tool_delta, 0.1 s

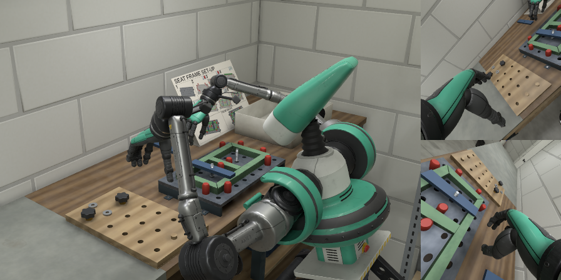R -49 673 1571, -14 98 10, -63 -1 -78, 46, tips 15 16 124, 24 77 125, 7 77 125, -10 41 65, -21 39 58. L -131 534 1055, 0 100 1, 64 0 -77, 96, tips 15 12 123, 21 -106 124, 4 -106 125, -13 -107 122, -28 -104 102. Base. Camera 804, 0 40 92, 100 -1 0

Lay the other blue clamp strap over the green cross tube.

R453476508501492502501t500499500i500500500m500500500r500500501l500500501 L500500500 B500500500
